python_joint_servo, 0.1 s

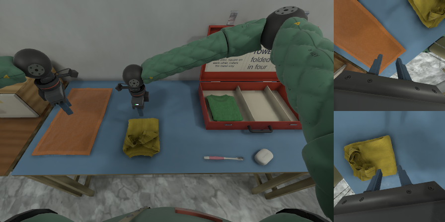R joints 94 15 -110 111 -95 72 6, 604 128 132, 3 0 -100, 100 0 3, 42. L joints 98 82 -104 132 -94 85 -9, 537 415 222, 0 1 -100, -86 -50 0, 38. Torso joints 710. Base. Head 0 50. Camera 139 6 685, 64 0 -77, 0 -100 0
right.servo_j([1.644, 0.263, -1.911, 1.941, -1.659, 1.248, 0.111])
right.gripper.move(0.042)
left.servo_j([1.712, 1.423, -1.822, 2.312, -1.642, 1.478, -0.153])
left.gripper.move(0.038)
torso.move(0.710)
base.move(0.000, 0.000, 0.000)
head.move(-0.001, 0.871)

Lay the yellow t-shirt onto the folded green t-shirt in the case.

right.servo_j([1.638, 0.266, -1.903, 1.909, -1.629, 1.252, 0.070])
